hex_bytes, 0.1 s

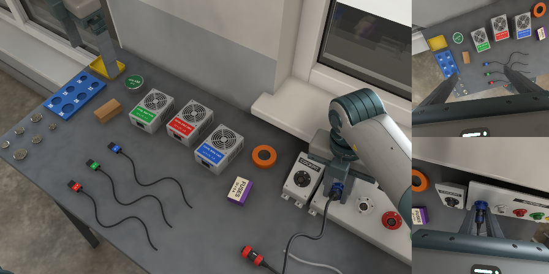R 233 779 393, 7 100 -5, 85 -9 -52, 26. L -275 575 634, 0 100 0, 70 0 -71, 128. Base. Camera 858, -5 81 58, 100 6 0

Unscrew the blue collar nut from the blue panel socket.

7FF80280275E7F6750FFF800800800800800800000800800800
